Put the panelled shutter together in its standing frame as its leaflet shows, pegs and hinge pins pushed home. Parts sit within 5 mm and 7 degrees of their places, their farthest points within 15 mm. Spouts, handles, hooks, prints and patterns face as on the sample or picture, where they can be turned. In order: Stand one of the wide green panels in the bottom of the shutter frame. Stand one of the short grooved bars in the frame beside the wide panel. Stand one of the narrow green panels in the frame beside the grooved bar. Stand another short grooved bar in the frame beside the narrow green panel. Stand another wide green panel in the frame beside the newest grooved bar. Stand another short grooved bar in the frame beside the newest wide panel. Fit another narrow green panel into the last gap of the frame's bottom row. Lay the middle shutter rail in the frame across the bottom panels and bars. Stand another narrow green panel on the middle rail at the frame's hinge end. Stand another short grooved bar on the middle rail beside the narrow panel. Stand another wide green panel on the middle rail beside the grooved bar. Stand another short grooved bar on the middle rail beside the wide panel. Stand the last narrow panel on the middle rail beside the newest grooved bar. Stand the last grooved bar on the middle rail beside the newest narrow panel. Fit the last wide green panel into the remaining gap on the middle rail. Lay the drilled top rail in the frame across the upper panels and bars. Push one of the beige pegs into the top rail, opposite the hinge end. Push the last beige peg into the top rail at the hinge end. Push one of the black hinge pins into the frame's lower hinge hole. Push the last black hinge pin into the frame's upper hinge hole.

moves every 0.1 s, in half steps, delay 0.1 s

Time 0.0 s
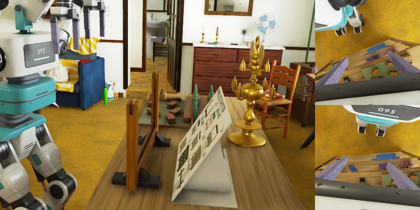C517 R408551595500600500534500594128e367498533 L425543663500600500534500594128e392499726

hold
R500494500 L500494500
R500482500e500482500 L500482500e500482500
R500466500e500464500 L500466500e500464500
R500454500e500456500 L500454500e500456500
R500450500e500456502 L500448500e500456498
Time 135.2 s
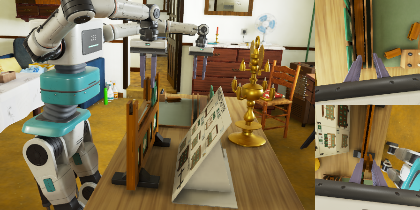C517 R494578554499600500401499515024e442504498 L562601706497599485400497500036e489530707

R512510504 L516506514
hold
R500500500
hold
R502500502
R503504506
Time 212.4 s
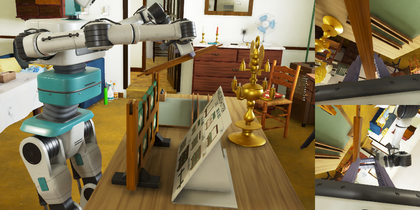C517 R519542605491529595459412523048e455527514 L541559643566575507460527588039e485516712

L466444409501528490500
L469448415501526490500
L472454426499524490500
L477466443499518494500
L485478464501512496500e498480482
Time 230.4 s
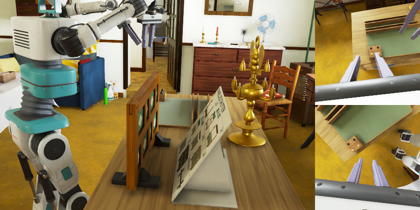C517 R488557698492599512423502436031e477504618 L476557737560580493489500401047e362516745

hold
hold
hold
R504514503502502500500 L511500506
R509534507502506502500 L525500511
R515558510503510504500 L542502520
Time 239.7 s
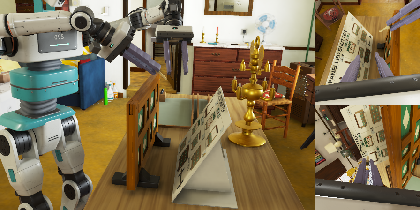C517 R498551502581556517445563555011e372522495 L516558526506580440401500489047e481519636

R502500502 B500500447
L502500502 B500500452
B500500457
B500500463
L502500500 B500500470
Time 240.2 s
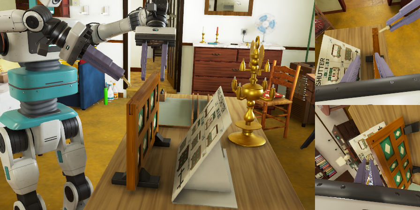C517 R473551480583556501456563564011e347522497 L495558500495580440400500508047e482519614

R502500500 B500500476
B500500482
R504500503 L502500502 B500500489
hold
hold
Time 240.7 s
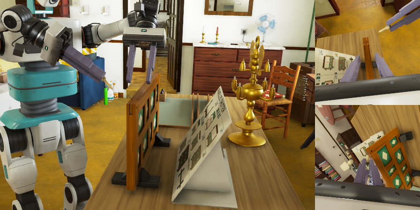C517 R463551473582556495461563567011e337522499 L486558491491580440401500515047e481519604

hold
hold
hold
R500506498497498496500 L499514496
R498512498493494489500 L497532490
R497520496488492480500 L495546479
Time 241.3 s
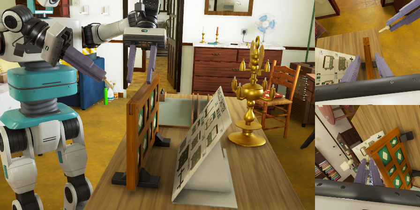C517 R463551473583555495461564566011e336523499 L487558491491580440401500515047e481520604

R497526494483488474500 L494552471
R497528494482486469500 L492550471
R497530496482486469500 L494540473
R498530498482486469500 L497530479
R500530500482486469500 L498522484
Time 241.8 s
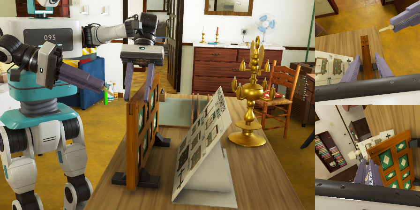C517 R463559472594534499472581552011e328540497 L485571484491580440401500515047e478527598

R500530500480488469500 L499510490
R502530502480488469500
R501530504480488469500 L500500500
R502530502482488471500
R504524503485490476500 L500502500500502500500
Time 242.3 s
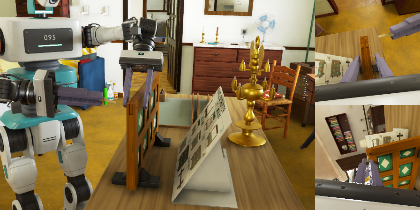C517 R463567472600506507492594534011e329569502 L485574482491580440401500515047e476528595

R510518503488492480500
R522508505493496489500 L500500502500500500500
R527500506
R520496503498500500500
R506500499
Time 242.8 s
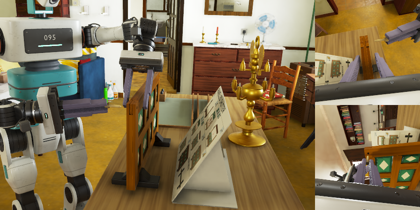C517 R467571473599492513504596526011e339579508 L485574482490580440401500516047e476529596

hold
L500500500500500500460
L500500500500500500460
L500500500500500500460
hold
hold
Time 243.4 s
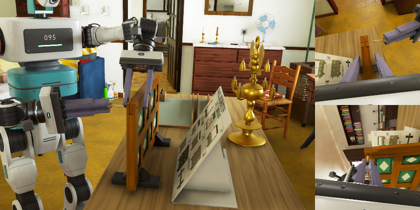C517 R467571473599492513504597525011e340579508 L485574482490580440401500516037e476529596

L498500500500500500473
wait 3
L498506502
L498514502
L497522504
L497528504
L496532503
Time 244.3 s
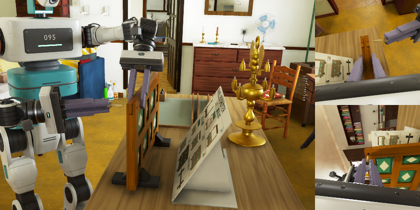C517 R467570473599492513504597525011e340579508 L485574482491580440401500515025e476529596

L495536505
hold
hold
R512502498500498500500
R521502497
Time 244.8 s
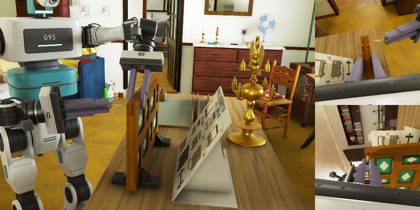C517 R467571473599492513504597525011e340579508 L485574482491579439401501516025e477529596

R523502495500498500500
R521502495
R517500496
R516500498
L495536505
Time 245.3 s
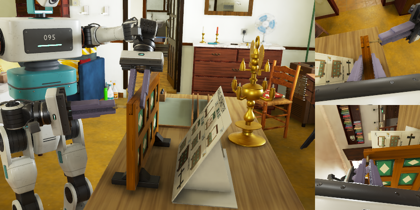C517 R472571472599492515504597525011e346578508 L485574482491579439401501516025e477529596

hold
hold
R520500503 L477538505502504500500
R528498502 L463538505502506500500
R534498503 L459538505
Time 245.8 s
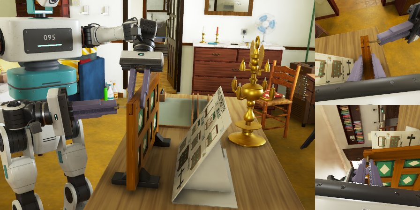C517 R473571472599492515504597525011e347577508 L485574482491579439401501516025e477529596

R532498502 L461538505504506503500
R530498502 L463538505
R532498502
R528498502
R524498503 L461538505
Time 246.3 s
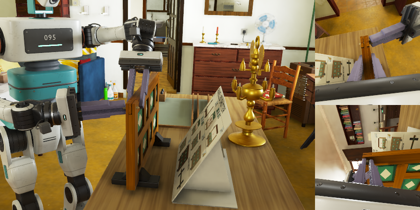C517 R479571471599492515504597525011e354575509 L485574482491578439401502516025e478529597

R526498503 L449538505506508503500
R530496502 L439538504
R532496502 L433538505506510503500
R534496503 L427538504
R536496503 L427538504506510503500
R502502500500500500500 L500502500500500500500
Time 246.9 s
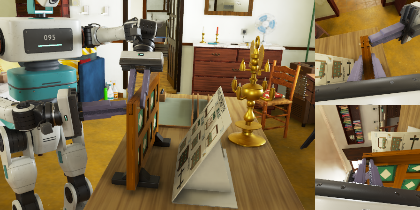C517 R479571471598492516504597525011e356573510 L485574482491578439401502516025e478529597

hold
R504500501
hold
hold
R502500500500500500521 L500502500500500500522
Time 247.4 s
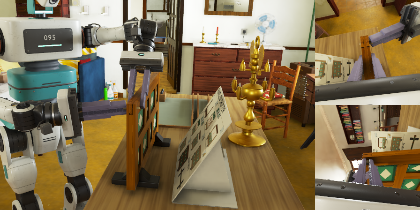C517 R479571471598492516504597525010e356574510 L485574482491578439401501516025e478529597

hold
hold
hold
hold
hold
R496500499 L503496504
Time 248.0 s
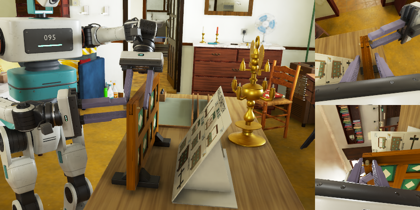C517 R479571471598492516504597525031e357573510 L485575482491578439401501516047e478529597

R482502500 L504482513
R464504497 L505468525
R450502497494498501500 L507454539498502500500
R447498501488494500500 L515444550498504500500
R455494508480488501500 L526440564496508503500
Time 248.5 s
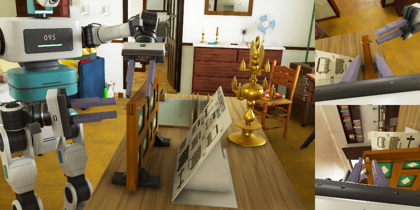C517 R471571471598493517503597522031e349576508 L487566489491578438401502517047e482525603

R458492511471484502516 L533436571493510505484
R460490511469482502500 L536434575491512505500
R458490511469482502500 L534434575491512505500
R458492511467482502500 L536436575492512503500
R458492511467482502500 L536436575492512503500
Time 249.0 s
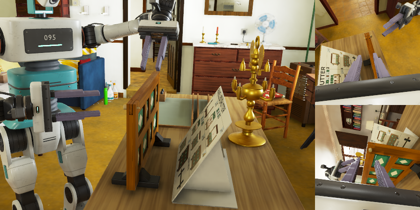C517 R459569473595501533500600495047e342572504 L496548509482572433403500526031e492522622

R458492511469482502500 L534436575491512505500
R458492511467484502500 L536438575491512505500
R458492511467484502500 L538440578492512503500
R457492508469482502500 L538450580494512503500
R457492508469482502500 L540478582493512505500
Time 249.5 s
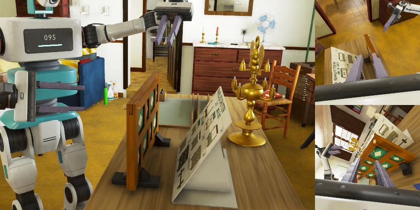C517 R447567476588515545502594465047e338565501 L506531530473566430407501537031e497521638

R459494509467482502500 L540512580494510503500
R459492509467482502500 L537548571496506501500
R457492508469482504500 L532572563498504502500e507538566
R457492506469482504500 L529586556
R457492506467482502500 L527588552500502502500
